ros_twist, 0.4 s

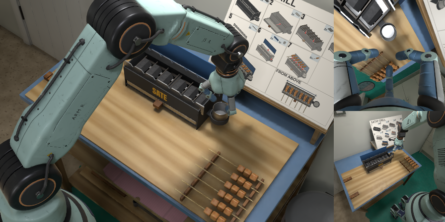R 518 -186 178, 9 -3 -100, 29 -95 6, 40, tips 0 -34 136, 20 12 133, -23 13 133. Base. Camera -260 -525 1242, 49 34 -80, 58 -82 0

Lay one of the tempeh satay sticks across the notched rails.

twist: {linear: {x: -0.028, y: -0.024, z: -0.025}, angular: {x: -0.13, y: 0.01, z: -0.69}}
gripper: {position: 0.025}
thumb: {thumb_x: 0.000, thumb_y: 0.017, thumb_z: -0.002}
index: {index_x: -0.005, index_y: -0.004, index_z: -0.002}
middle: {middle_x: 0.007, middle_y: -0.004, middle_z: 0.001}
cmd_vel: {linear: {x: 0.000, y: 0.000}, angular: {z: 0.000}}
